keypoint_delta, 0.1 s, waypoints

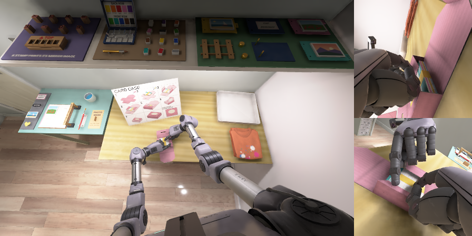R -31 921 204, -15 97 -17, -97 -18 -17, 0, tips 33 78 94, 27 113 120, 5 40 64, -11 38 58, -27 36 55. L -115 909 158, 21 74 64, -96 27 0, 0, tips 33 -78 94, 27 -111 121, 5 -40 64, -11 -38 58, -27 -36 55. Base. Camera 928, 0 93 37, 100 0 0

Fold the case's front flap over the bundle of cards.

R502501497502500500502500500t500499500i499495501m500500500r500500500l500500500 L502508498494500499494502499t499500500i499514504m500500500r500500500l500501501 B500500500
